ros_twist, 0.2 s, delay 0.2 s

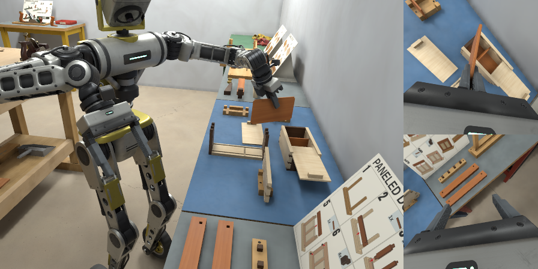R 451 -332 256, 64 0 -77, 0 -100 0, 96. L 477 350 197, 28 45 -85, 91 -40 9, 6. Base. Camera 905 -675 611, -53 71 -46, 79 62 4

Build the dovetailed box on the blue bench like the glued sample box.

right_twist: {linear: {x: 0.000, y: 0.000, z: 0.000}, angular: {x: 0.00, y: 0.00, z: 0.00}}
right_gripper: {position: 0.096}
left_twist: {linear: {x: -0.107, y: -0.227, z: 0.000}, angular: {x: 0.28, y: 0.18, z: -1.06}}
left_gripper: {position: 0.000}
cmd_vel: {linear: {x: 0.000, y: 0.000}, angular: {z: 0.00}}
